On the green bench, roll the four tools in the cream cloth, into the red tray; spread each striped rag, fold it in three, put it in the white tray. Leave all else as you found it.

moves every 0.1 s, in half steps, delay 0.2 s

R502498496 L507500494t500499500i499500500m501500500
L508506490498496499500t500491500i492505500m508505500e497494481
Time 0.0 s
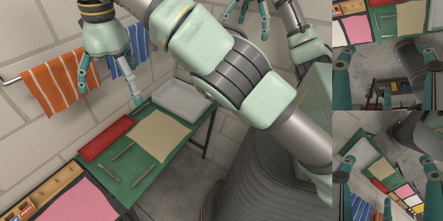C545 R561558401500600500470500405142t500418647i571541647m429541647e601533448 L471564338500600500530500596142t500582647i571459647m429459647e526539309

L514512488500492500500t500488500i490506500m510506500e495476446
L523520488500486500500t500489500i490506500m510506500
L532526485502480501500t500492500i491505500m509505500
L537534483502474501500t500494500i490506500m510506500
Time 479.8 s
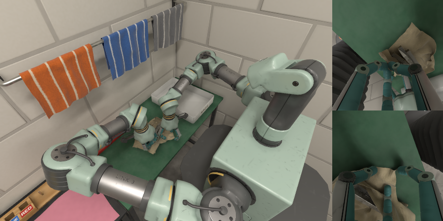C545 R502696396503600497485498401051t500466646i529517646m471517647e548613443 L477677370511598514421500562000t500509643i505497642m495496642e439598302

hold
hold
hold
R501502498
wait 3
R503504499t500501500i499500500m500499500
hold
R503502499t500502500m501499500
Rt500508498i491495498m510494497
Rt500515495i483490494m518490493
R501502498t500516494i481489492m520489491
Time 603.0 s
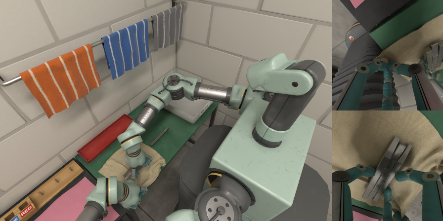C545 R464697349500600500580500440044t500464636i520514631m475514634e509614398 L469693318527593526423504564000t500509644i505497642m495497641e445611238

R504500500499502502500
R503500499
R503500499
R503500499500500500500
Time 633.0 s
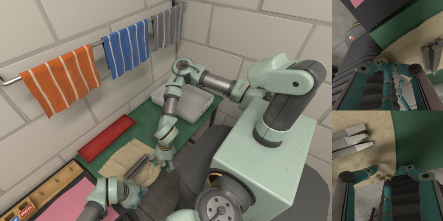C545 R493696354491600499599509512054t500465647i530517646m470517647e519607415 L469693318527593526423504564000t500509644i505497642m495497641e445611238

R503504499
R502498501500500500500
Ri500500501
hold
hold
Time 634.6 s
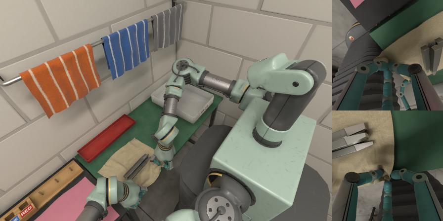C545 R493696354491600498599509512018t500481644i514508643m487508642e519608416 L469693318527593526423504564000t500509644i505497642m495497641e445611238

Rt500497502i505503503m495503503
Rt500494502i508504503m493504503
Rt500492502i509505503m491505503
hold
hold
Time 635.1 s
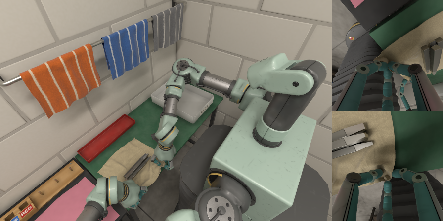C545 R493696354491600498599509512034t500474646i521512646m479512646e519608416 L469693318527593526423504564000t500509644i505497642m495497641e445611238

Rt500501500i500500501m500500501
Ri498499500m502499500
Rt500505499i494497498m507496498
Rt500508497i490494496m510494496
Rt500510497i489493495m511494495
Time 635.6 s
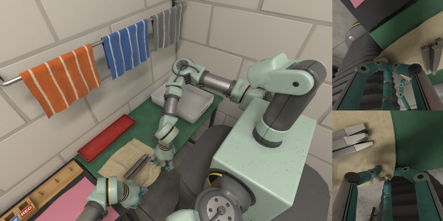C545 R493696354491600498599509512033t500475646i521512646m479512646e519608416 L469693318527593526423504564000t500509644i505497642m495497641e445611238

hold
Rt500507498i492495497m508495497
Rm505497498
Rt500506498i493497497m507496497
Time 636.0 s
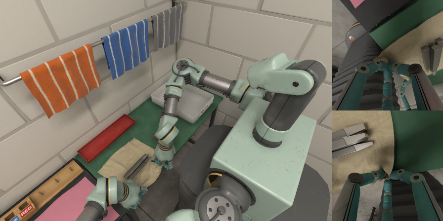C545 R493696354491600498599509512010t500485643i510505642m490506642e519608416 L469693318527593526423504564000t500509644i505497642m495497641e445611238

Rt500504499i496498499m504498499
Rt500501500i498500500m502499500
Rt500499501i501501501m499500501
Rt500498502i502501502m498501502
Rt500497502i503502502m496502502
Ri503502503m496502503
Rt500498501i503502502m497502502
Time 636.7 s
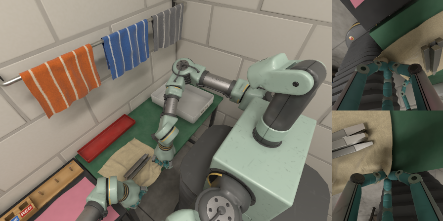C545 R493696354491600498599509512010t500485645i510506644m490506644e519608416 L469693318527593526423504564000t500509644i505497642m495497641e445611238

hold
Rt500499501m499501501
Rt500502500i498499499m502499499
Rt500508497i490495495m509495495
R502500501t500516492i481489488m519489488
Rt500524485i472484477m528484477
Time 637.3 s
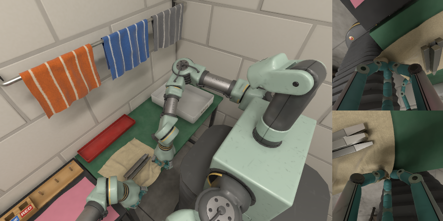C545 R493696354491600498599509512012t500485646i512507645m488507645e519608416 L469693318527593526423504564000t500509644i505497642m495497641e445611238

Rt500524483i471483473m530483473
R503498499i471483473
Rt500523484
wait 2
R502494501 L502494501
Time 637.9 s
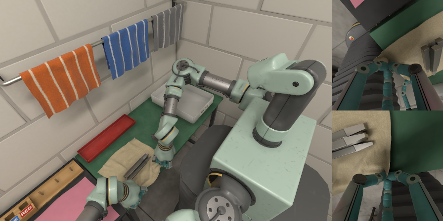C545 R493696354491600498599509512001t500491643i507504643m493504642e519608416 L469693318527593526423504564000t500509644i505497642m495497641e445611238

R501490503501500498500 L501490503497500501500
R498484504 L498486504497500503500
R498480504501502498500 L497482507494500504500
R496476505500502496500 L494480508494500504500
R496474505498504495500 L494478508492500503500
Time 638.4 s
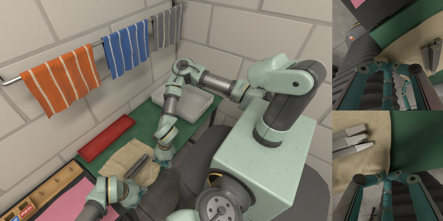C545 R493695355492600498599508512001t500491643i507504643m493504642e519606416 L469691318526593525423504563000t500509644i505497642m495497641e444610239

R492474508496504494500 L493476510492500503500
R492474508496504494500 L493474510490500502500
R492476510496504494500 L491474511491502501500
R492476510494506493500 L488476512491502501500
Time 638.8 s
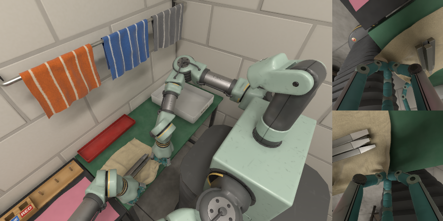C545 R491691356495600497599505509001t500491643i507504643m493504642e520604417 L467688319524595521423506563000t500509643i505497642m495497641e443607243

R489478511494506493500 L488478512491502501500
R489480511494506493500 L490478513491502501500
R489482511494504493500 L487478514491502501500
R489484511494504493500 L487480514492502499500
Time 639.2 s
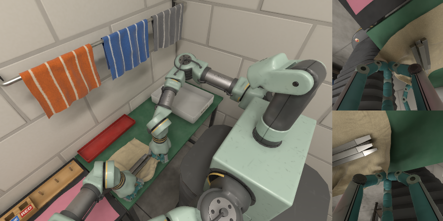C545 R489687357499600494600501506001t500491643i507504643m493504642e521603419 L465685321524596516423509564000t500509643i505497642m495497641e441604247

R489484511494504493500 L487482516492500499500
R488484512495504491500 L487482516492500499500
R486486512495504491500 L484484517491502501500
R486488513495504491500 L484486517491502501500
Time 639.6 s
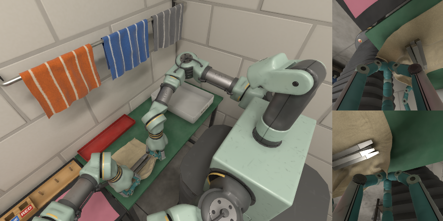C545 R487685359503600491600497504001t500491643i507504643m493504642e522603420 L462682324525596511424513564000t500509643i505497642m495497641e440601252

R486490513494504493500 L484488517491502501500
R487492514494504493500 L484490517492500499500
R486496513494504493500 L484494517492502499500
R486498513495504491500 L481496518493502497500
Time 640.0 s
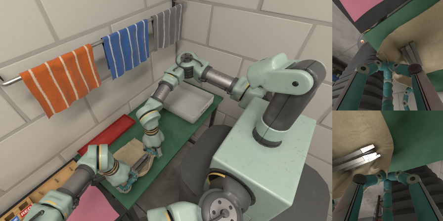C545 R484683361508599487600492502001t500491643i507504643m493504642e523603420 L459680326525597505424516564000t500509643i505497642m495497641e438599258

R486498513497504492500 L481498518493502497500
R486496513497504492500 L480498517493500497500
R486496513496504494500 L480498517492500499500e495490543
R486498513494504493500 L480498516490502498500
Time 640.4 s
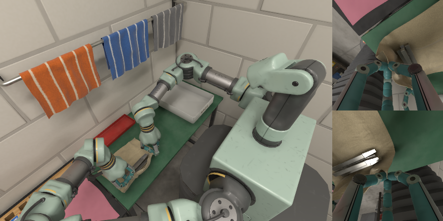C545 R482683363513598484599487500001t500491643i507504643m493504642e522604420 L455679329527596501425520563000t500509643i505497642m495497641e437598263

R486498513494504493500 L482496516492502499500
R486498513495504491500 L484498517493502497500
R486500512496504494500 L484502517493500495500
R487504510496504494500 L483506515494500493500
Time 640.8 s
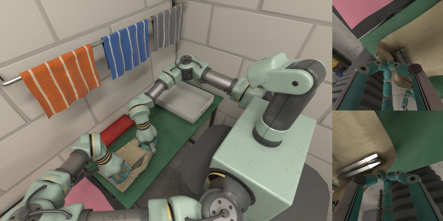C545 R478683366517597481598482497001t500491643i507504643m493504642e522605419 L451679332528596495426525563000t500509643i505497642m495497641e437597270

R489506511496504494500 L483510515496500494500i472516474
R488508512496504494500 L484512513495502496500
R488510512497504492500 L486514513495502496500
R491512511497504492500 L484516513495502496500
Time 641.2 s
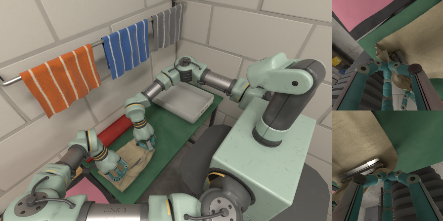C545 R476684368520596478598479496001t500491643i507504643m493504642e521607418 L448681335532595492427529562000t500509643i505497642m495497641e436598275

R491512511496504494500 L486516513496500494500
R492512510496504494500 L486516512496500494500
R492510510496504494500 L489516511496500494500m526515477
R492512510496502494500 L489516511495502496500
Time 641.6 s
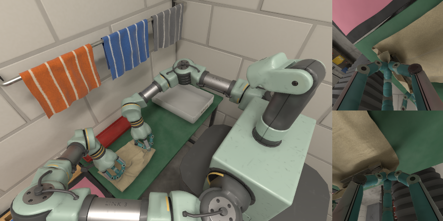C545 R474686370524594475596474494001t500491643i507504643m493504642e519610417 L445684337535593489429534562000t500509644i505497642m495498641e436601280

R492512510496502494500 L489518511495502496500
R492514510496502494500 L489520511495502496500
R494514508496502494500 L490520509496500494500
R494512508498502495500 L492518508496500494500
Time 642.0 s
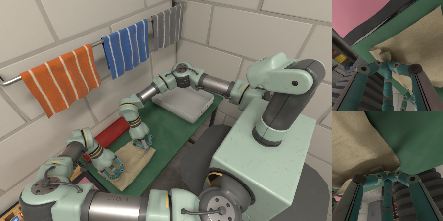C545 R472689371527592472595470493001t500491643i507504643m493504642e518613414 L443688339538591486431538561000t500509644i505498642m495498641e436603285

R497510507498502495500 L496514505
R498508506 L497508503
L499504502498500499500
hold
